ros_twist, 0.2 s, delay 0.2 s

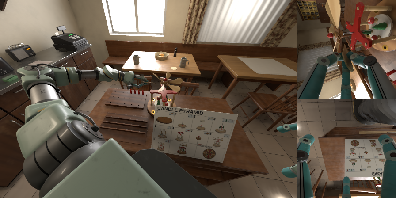R 402 -205 391, 0 0 -100, 0 100 0, 142, tips 0 -82 147, 71 41 147, -71 41 147. L 511 438 285, 75 -54 -38, -54 -17 -82, 0, tips 0 9 148, 6 -5 146, -6 -5 146. Base. Head 40 44. Camera 88 55 669, 55 46 -69, 64 -77 0

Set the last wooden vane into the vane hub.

right_twist: {linear: {x: 0.000, y: 0.000, z: 0.000}, angular: {x: 0.00, y: 0.00, z: 0.00}}
right_gripper: {position: 0.142}
right_thumb: {thumb_x: 0.000, thumb_y: 0.000, thumb_z: 0.000}
right_index: {index_x: 0.000, index_y: 0.000, index_z: 0.000}
right_middle: {middle_x: 0.000, middle_y: 0.000, middle_z: 0.000}
left_twist: {linear: {x: 0.017, y: -0.033, z: 0.002}, angular: {x: -0.14, y: -0.06, z: 0.03}}
left_gripper: {position: 0.000}
left_thumb: {thumb_x: 0.000, thumb_y: 0.000, thumb_z: 0.000}
left_index: {index_x: 0.000, index_y: 0.000, index_z: 0.000}
left_middle: {middle_x: 0.000, middle_y: 0.000, middle_z: 0.000}
cmd_vel: {linear: {x: 0.000, y: 0.000}, angular: {z: 0.00}}
head: {pan: 0.00, tilt: 0.00}
